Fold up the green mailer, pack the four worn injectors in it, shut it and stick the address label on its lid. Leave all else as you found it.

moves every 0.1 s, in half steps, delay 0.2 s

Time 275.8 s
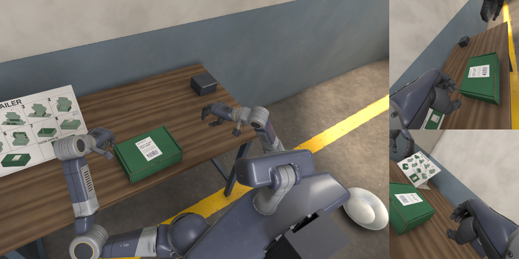C549 R535713448460588524424453546024t515527624i521566625m504566625r488567622l472569609e618745435 L439711402505598517472518406024t515473625i521434626m504434626r487433621l472431609e442718316

done
